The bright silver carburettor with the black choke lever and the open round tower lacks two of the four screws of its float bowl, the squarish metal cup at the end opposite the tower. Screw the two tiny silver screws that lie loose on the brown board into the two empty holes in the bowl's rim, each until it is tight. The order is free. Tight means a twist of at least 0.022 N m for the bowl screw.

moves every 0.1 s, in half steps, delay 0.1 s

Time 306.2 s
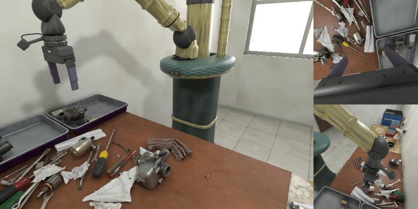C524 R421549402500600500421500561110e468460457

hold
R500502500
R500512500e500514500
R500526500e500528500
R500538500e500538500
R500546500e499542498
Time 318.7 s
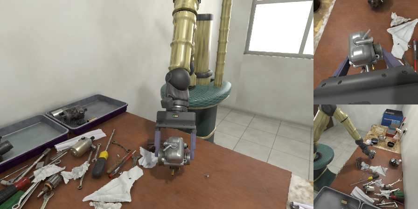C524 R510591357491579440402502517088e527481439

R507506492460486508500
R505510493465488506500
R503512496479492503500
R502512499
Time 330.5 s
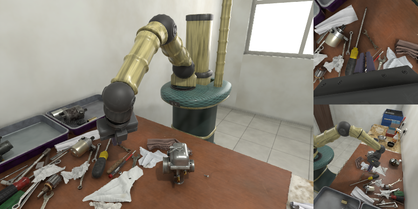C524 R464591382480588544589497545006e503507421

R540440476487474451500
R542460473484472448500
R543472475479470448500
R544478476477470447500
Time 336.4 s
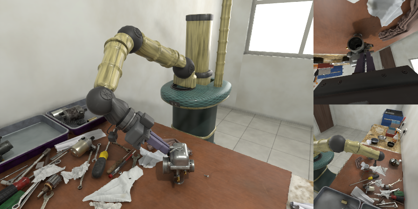C524 R505587362574567497500504600006e473515435

R500502500
hold
R502502499
R502502499501500502500
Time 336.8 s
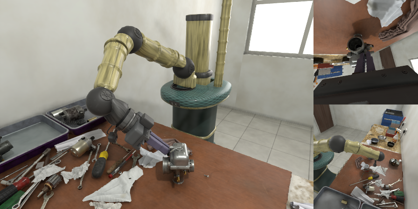C524 R505587362574567497500504600006e473516435

R500500500500500500500
hold
hold
hold
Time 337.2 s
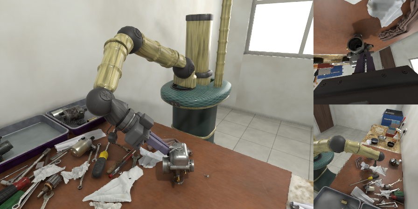C524 R505587362574567497500504600006e473516435

hold
hold
R502500499501500502508
hold
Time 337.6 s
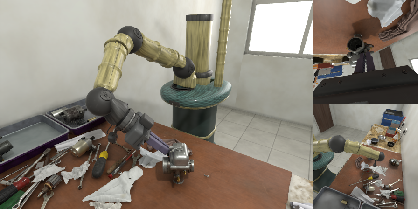C524 R505587362574567497500504600006e473516435

hold
hold
R498496501
R492492502
R480482501
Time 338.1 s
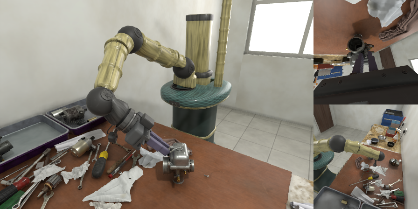C524 R505587362574568498500503600014e474516434

R468468502
R470466503
R485480501
hold
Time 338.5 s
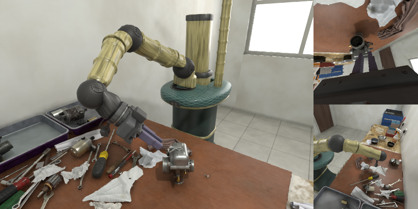C524 R499582363574568497500504600014e473514436

hold
hold
R506476504
R513454505500500504500
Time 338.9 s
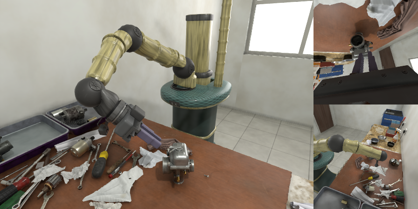C524 R499581362574568498500503600014e473515436

R525450506507506519500
R538462504517514536500
R545480501522518549500
R544496499520522555500
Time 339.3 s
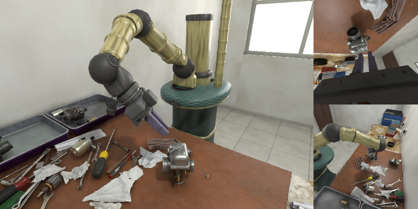C524 R505572363559581499507496600014e482502437

R539504499518524556500
R537504498516524557500
R539504497514526556500
R543504497512526557500
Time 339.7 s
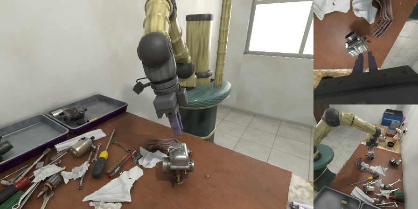C524 R514572363521598504528490595014e505490435

R547510495512526557500
R552518493514526556500
R559536489519526553500
R562550486523526547500e589588426
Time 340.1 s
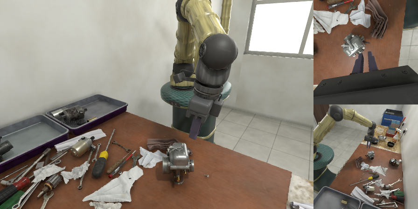C524 R525575362481597514549497587014e528490429

R552570488520520537500
R535582494514514524500
R516582501508506512500
R502574504
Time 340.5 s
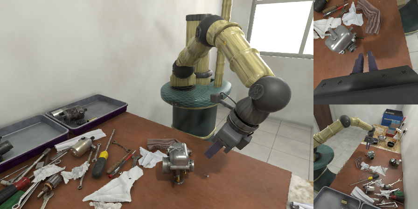C524 R535591360461587530561500579014e544509415

R495558504500500500500
R495546504
R498534501
R498524501
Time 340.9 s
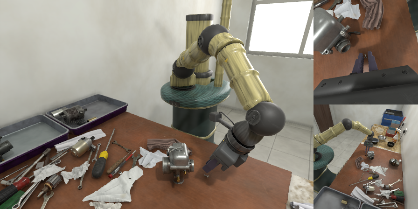C524 R534603360460586531561500579014e546516411

R498512501
hold
hold
hold
R502500499
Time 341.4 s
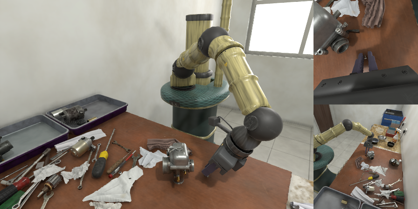C524 R534606360460587530561500579014e546518411

R500504496500502500500
R500506496
R499506494500502500500
R500506496500502500500
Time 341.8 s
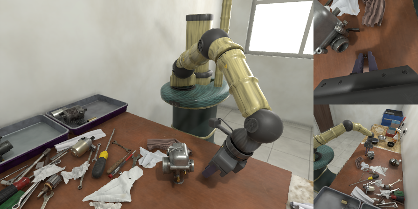C524 R534607360461587531562500579014e546519410

R501508497500502500500
R499506498
R500504500
hold
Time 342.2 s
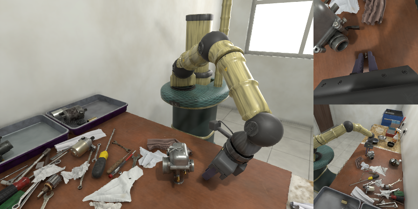C524 R534608359461587531563500578014e546521409

R500502500
R500502500
R500504500
R500506500
R500500500
hold
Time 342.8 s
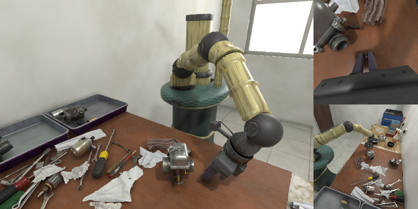C524 R534609359461586531563500578014e546521409

hold
hold
R500500500500500500503
hold
hold
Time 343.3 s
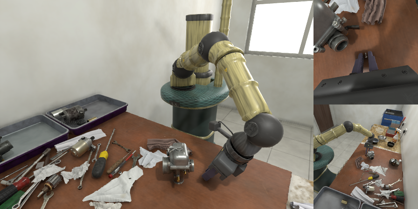C524 R534609359461586531563500578017e546521409

hold
R500498500500502500494
hold
R500500500500500500496
hold
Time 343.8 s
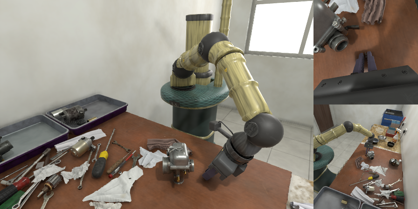C524 R534608359461586532563500577011e546521409

R501500502500500500497
hold
hold
hold
